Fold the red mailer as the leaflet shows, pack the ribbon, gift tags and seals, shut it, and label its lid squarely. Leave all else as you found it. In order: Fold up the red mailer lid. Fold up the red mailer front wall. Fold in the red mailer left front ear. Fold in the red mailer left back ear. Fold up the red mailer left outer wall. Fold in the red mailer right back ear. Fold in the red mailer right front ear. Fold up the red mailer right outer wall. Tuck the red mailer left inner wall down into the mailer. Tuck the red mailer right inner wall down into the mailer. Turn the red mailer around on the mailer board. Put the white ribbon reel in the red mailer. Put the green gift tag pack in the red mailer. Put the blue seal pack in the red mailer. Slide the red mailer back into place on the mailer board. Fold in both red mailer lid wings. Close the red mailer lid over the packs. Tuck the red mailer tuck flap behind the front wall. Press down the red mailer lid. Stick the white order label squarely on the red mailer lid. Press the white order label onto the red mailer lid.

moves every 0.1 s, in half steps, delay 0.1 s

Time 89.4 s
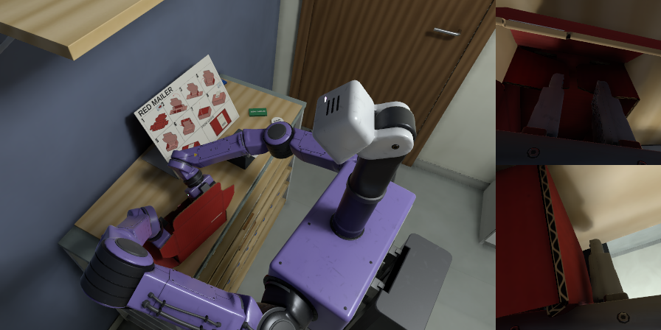C551 R479762408553575460567491574025e527692429 L439753374506597525422489561032e449640304

hold
hold
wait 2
R509522495498496484500
R512522497501496481500
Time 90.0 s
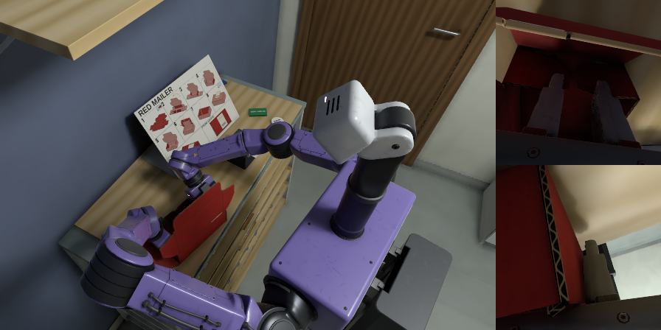C551 R480762408554575461567491574017e527692429 L439753374506597525422489561032e449640304

R512524497501496481500
R512526497
R512528497498496484497
R512530497
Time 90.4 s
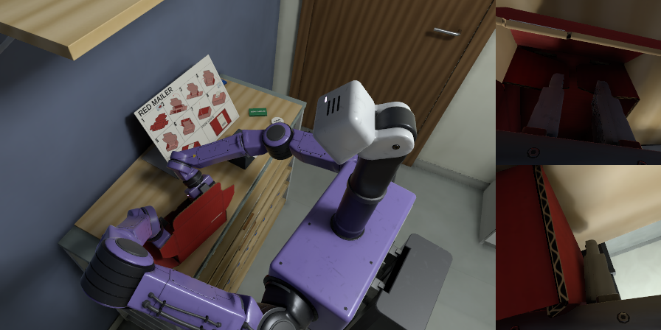C551 R480762408555574462567488573017e526692428 L439753374506597525421489561032e448640304

hold
hold
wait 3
R509522495496494486500
R507514496494494487500
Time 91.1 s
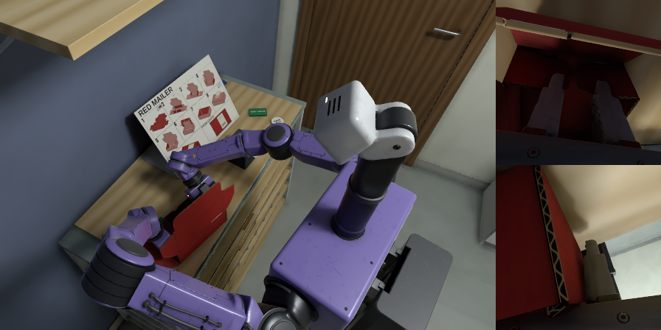C551 R480762408555574462567488573017e526692428 L439753374506597525421489561032e449640305

R507506496493494489500
R505498496491496490500
R505496496 L495518497
L495516497498500501506
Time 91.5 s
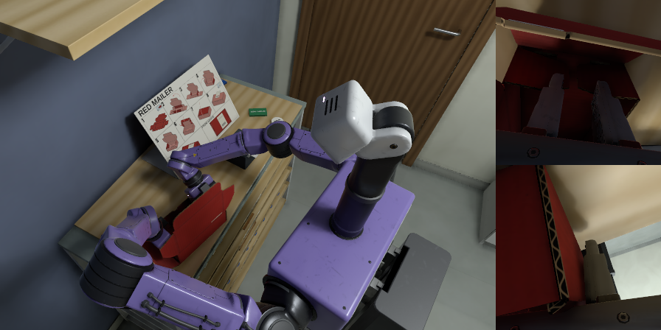C551 R480762408555574461566490574017e527692429 L439753374507597524422490561032e449640304

R505500496
hold
L499520496
hold
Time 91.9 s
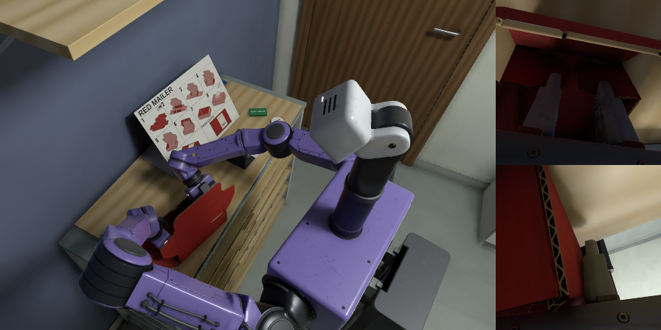C551 R480761408556573460566490574016e527691429 L439752375506597525421489561036e449639304

hold
R503506497
R503512497
R505518496
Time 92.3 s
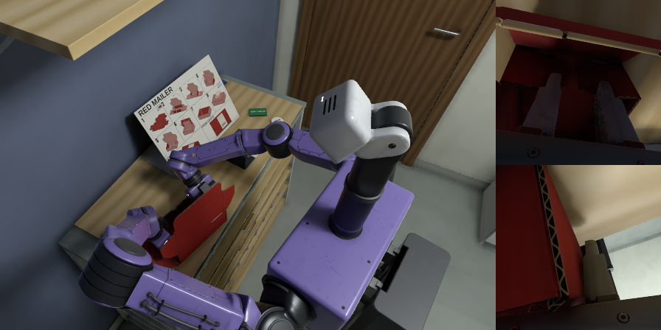C551 R480761408556572460566489574016e527691429 L439752375506597525421489561036e449639304

R505524496
R507530496
hold
hold
